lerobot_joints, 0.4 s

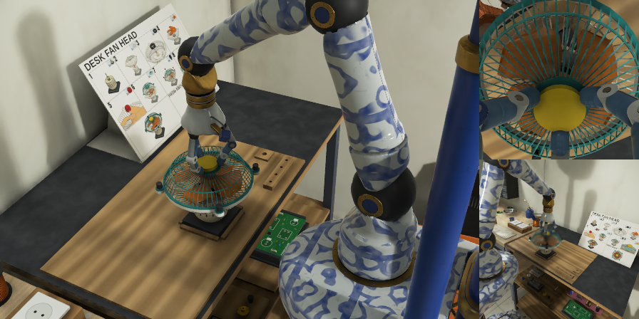R joints 8 14 2 112 0 54 -36, 454 -41 182, -1 1 -100, 87 50 0, 41, tips 0 -28 146, 25 15 146, -24 15 145. Torso joints 556. Base. Camera -107 801 960, 39 -69 -61, -88 -47 -4
{"j1.pos": 8.2, "j2.pos": 13.7, "j3.pos": 2.1, "j4.pos": 112.3, "j5.pos": 0.1, "j6.pos": 54.5, "j7.pos": -36.1, "grip.pos": 29, "thumb_x.pos": 0.0, "thumb_y.pos": -27.9, "thumb_z.pos": 145.8, "index_x.pos": 25.2, "index_y.pos": 14.8, "index_z.pos": 146.0, "middle_x.pos": -24.2, "middle_y.pos": 14.9, "middle_z.pos": 145.5, "t1.pos": 555.7, "forward.pos": 0.0, "left.pos": 0.0, "turn_left.pos": 0.0}

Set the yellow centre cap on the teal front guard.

{"j1.pos": 8.2, "j2.pos": 13.8, "j3.pos": 2.1, "j4.pos": 112.2, "j5.pos": 0.1, "j6.pos": 54.5, "j7.pos": -36.1, "grip.pos": 33, "thumb_x.pos": 0.0, "thumb_y.pos": -31.2, "thumb_z.pos": 146.1, "index_x.pos": 27.0, "index_y.pos": 16.0, "index_z.pos": 146.3, "middle_x.pos": -26.9, "middle_y.pos": 16.3, "middle_z.pos": 145.7, "t1.pos": 555.7, "forward.pos": 0.0, "left.pos": 0.0, "turn_left.pos": 0.0}
